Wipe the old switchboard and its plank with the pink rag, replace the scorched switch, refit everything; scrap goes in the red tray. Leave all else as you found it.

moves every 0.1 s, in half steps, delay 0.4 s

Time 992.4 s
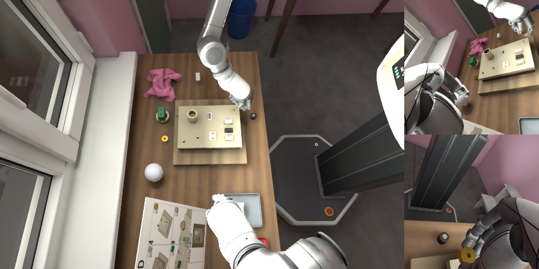C568 R530690359500600501579500439017t516534634i526568635m506567635r489547560e538582426 L513645255500600500551500414073t509510633i516389635m507453580r489457571e589622180

R522576519t500517495i499492498m500492497
R509554508500502500500t499517495
R504526501t499512496i499494498m500494498
R502508499t500503499i499498499m500498499
R502500499t500499500i499500500m500500499
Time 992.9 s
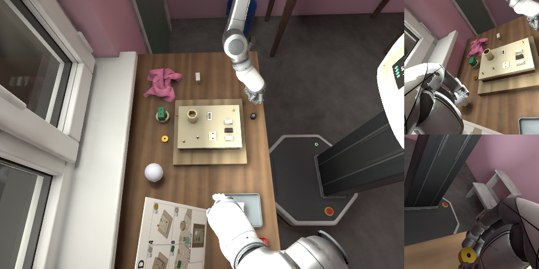C568 R545705372500600500566500425017t516534634i526568635m506567635r489547560e547591440 L514645255500600500551499414073t509510633i516389635m507453580r489457571e589622180

Rt500499500i500501500m500501500
Ri500501500m500501500
Rt500499500i500501500m500501500
Rt500497500i500504500m500503500
Rt499494500i500506500m500507500r500498504
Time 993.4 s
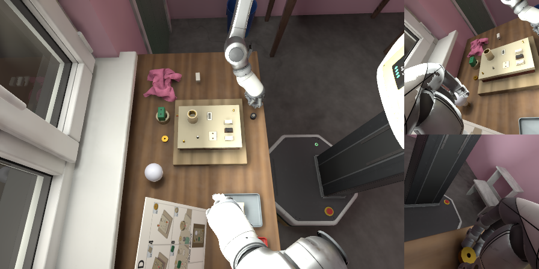C568 R546713373500600500565500424019t516533634i525568635m506568635r489547560e547597440 L513645255500600500551499414073t509510633i516389635m507453580r489457571e589622180

Rt499495500i500505500m500505500r500499505
Ri500502500r500499506
Rr500499506
Rr500499505
Rr500498504
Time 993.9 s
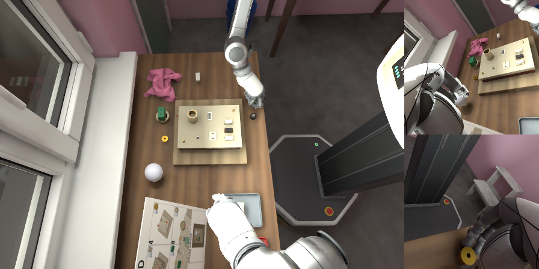C568 R546713373500600500565500424027t515529634i526573635m506572635r489547561e547597440 L513645255500600500551499414073t509510633i516389635m507453580r489457571e589622180

hold
hold
R502454501499514498500t500498500i500502500m501502500r500500501 L496526537503480497500
R498412501501530498500t499495500i500505500m501506500 L488552574507460494500
R485410498503550495500t499492500i500509500m500509500 L487560591508452493500
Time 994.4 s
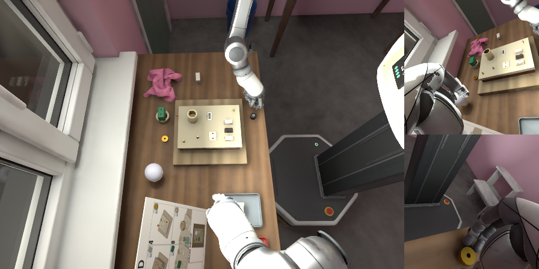C568 R546713373500600500565500424032t515526634i526575635m506575635r489544570e547597440 L513645255500600500551499414073t509510633i516389635m507453580r489457571e589622180

R469430494502564493500t498490500i500511500m500511500 L485560592508450493500
R458456491502570491500t498489500i500511500m500511500 L484562590508450493500
R452474491500574492500t498488500i500511500m500511500 L484564590508450493500
R445484491500574492500t498488500i500511500m500511500 L486564589509450495500
R441486490500574492500t498489500i500511500m500511500 L489562591510452497500e494590608
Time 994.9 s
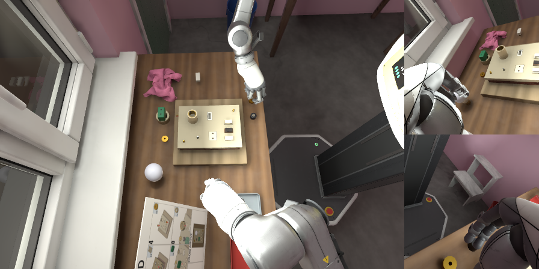C568 R543698373503600502541500409045t514521634i526581635m507582635r489544571e551586446 L511656270505600505573500432073t509510633i516389635m507453580r489457571e584632188

R440486488498574494500t498489500i500511500m500511500 L488562589510452499500e504584613
R442488488498574494500t498489499i500511500m500511500 L490564588510450499500e508574614
R447490490496574495500t498489499i500510500m500511500 L490564588510450499500
R454490491493572498500t499492499i500507500m500508500 L490560582508454500500
R456490492493574498500i500504499 L495536554504470501500
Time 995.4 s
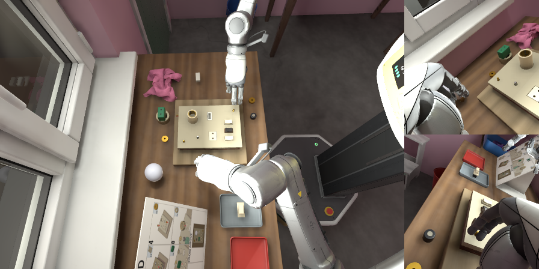C568 R529692370512599497475500403080t511503634i526599636m507599636r489544571e556582451 L506673294507598517596498471073t509510633i516389635m507453580r489457571e579656212

R456490492493574498500
R455490488493574498500 L502500499
R457492488493574498500i500503499
R457492489495574497500e477524478
R460492491495568497500
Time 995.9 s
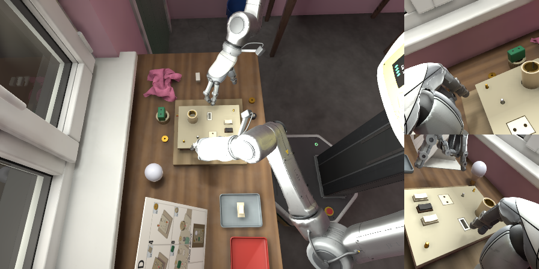C568 R515689368511598484419500441104t509490633i526610636m507612636r489544571e558585453 L503686313501597525600497507073t509510633i516389635m507453580r489457571e581671239

R477494492498542499500
R494498495500516500500
hold
hold
hold
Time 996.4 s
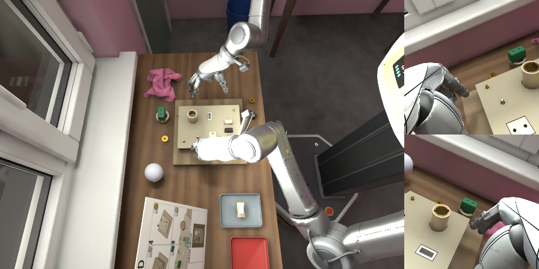C568 R503687365502597474400502502104t509490633i525610636m507612636r489544571e555592449 L503687313500597525600498507073t509510633i516389635m507453580r489457571e582671239

hold
R501498496 L501500498
L501500496
hold
hold
hold
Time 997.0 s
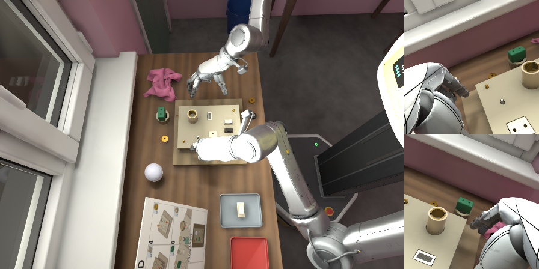C568 R502687365501597474400502505104t509490633i525610636m507612636r489544571e554593448 L503687313500597525600498507073t509510633i516389635m507453580r489457571e582671239

Rm500499500
Ri497502499m499484499
Ri494502499m498453484
Ri492502499m499440458
Rm501455449
Rm502481462
Rm501496483
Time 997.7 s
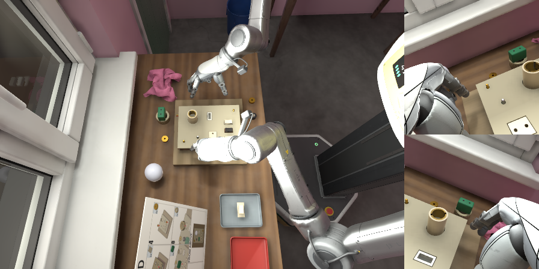C568 R502687364501597474400502505100t509490633i524610636m506603635r489544571e554593448 L503687313500597525600498507073t509510633i516389635m507453580r489457571e582671239

Rm500499495
hold
R503518497m500500499 L502518501
R503554495 L502556506502500501500
R503568489e493560483 L501570510
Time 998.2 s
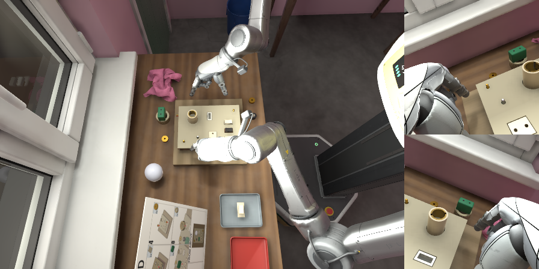C568 R502687364501597474400502505073t509490633i517612634m507547582r489544571e554593448 L503687313500597525600498507073t509510633i516389635m507453580r489457571e582671239

R504554484499500502500e490546480 L502554514
R503530482e491530482 L502532514
R504510484 L503512512
R503500489 L505500509
R502498491 L503498510
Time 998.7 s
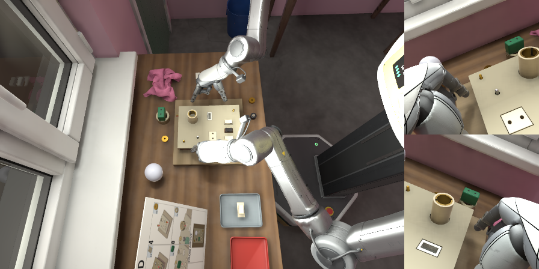C568 R502698363501597474400502505073t509490633i517612634m507547580r489544571e553601446 L503698315500597526600498507073t509510633i516389635m507453580r489457571e586674240

R501496489 Li501498499
R501496489500500500500 L502498508
Ri501501500 Li502497499
Rt500502501 Lt500498501
Li502495499
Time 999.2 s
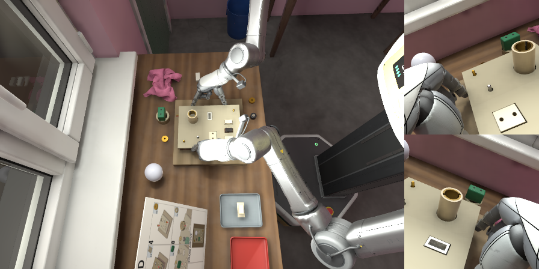C568 R502700361500597474400501505074t509489633i516612634m507547580r489544571e552605444 L503700317500597526600498507074t509511633i515389635m507453580r489457571e586675242

R504492491i502501500 L504492507i503495499
R504482491 L504482507
R504470491 L504472505
R504460491i503500500 L504462505i503498499
R504454491 L502454506e476490505
R504450491e491462498 L502450506e474488503
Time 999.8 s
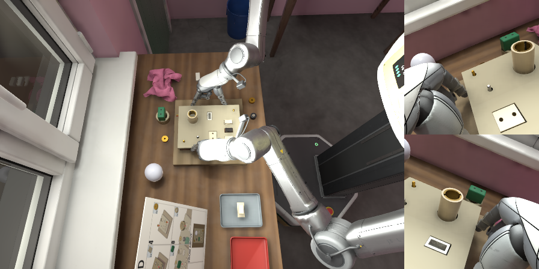C568 R502700361500597475400501504074t509489633i515612634m507547580r489544571e552604444 L503700317500597526600498507074t509510633i515388634m507453580r489457571e586674242

R501448489 L502448506i503497499
R501446489t500502501 L504448505
R504458491 L504458507
R504478493 L504476507i503496499
R504490491i503501500 Li504495499
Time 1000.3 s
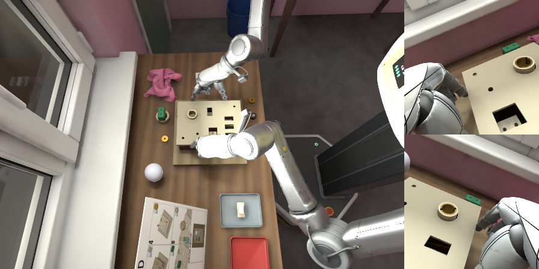C568 R502691361500597474400501504074t509489633i516612634m507547580r489544571e552597445 L503691317500597526600499507073t509510633i516389634m507453580r489457571e582673242

hold
Rt500502501i503499501
Ri503497501
Ri503495502 Li503499500
L502496508t500501499
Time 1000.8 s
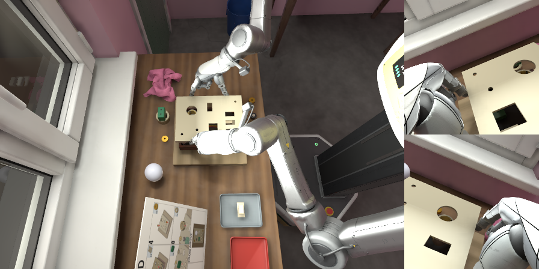C568 R502683361500597474400501504074t509490633i516612634m507547580r489544571e552591446 L503683317500597526600498507074t509510633i516387634m507453580r489457571e579671242

R510488505i503494502 L509488522
R518478526 L517476543i503499500
R527478549i504493502e536474537 L525476566500500500500
R534490565i504493502e548476544 L532486582t500499500e478496552
R535498571i504493502 L536496587t500498501i502499500e466486539
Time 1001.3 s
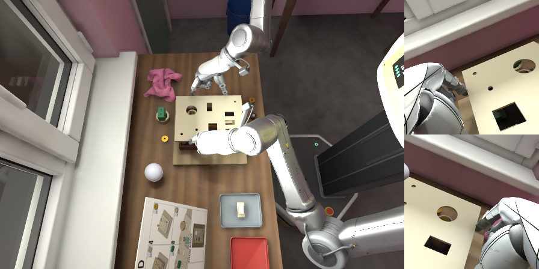C568 R502683361500597475400501505073t509490633i516611634m507547580r489544571e552591446 L503683317500597526600498507074t509509633i517387634m507453580r489457571e579671243

R537500570i504492502 L536500587t501496501e455476530
R535500569t501504501i504492502 L533500586e451468531
R535502569i504491502 L533500584i503499500e458472541
R537502569t501505501i504490502 L535500586e477486559
R537502570i504490503 L535500586e494498573
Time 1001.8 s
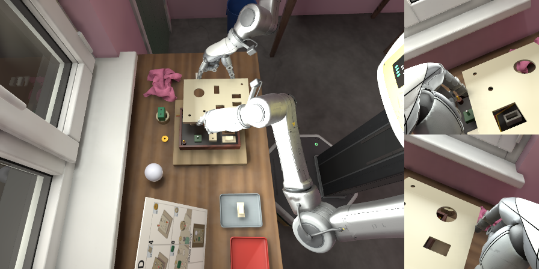C568 R509680379499597475400501505073t509488633i516609635m507547580r489544571e564586458 L510680335500597525600498507074t509510633i516387634m507453580r489457571e574670252

R537502570 L536500587e499498577
R535500571499498498500t501505501 L535500586e501496577
R535500569 L533500586i503500500e501492575
R535502569t501505501 L535500586e485478569
R535506569498498499500t501506501i504493501 L535502586e470462561
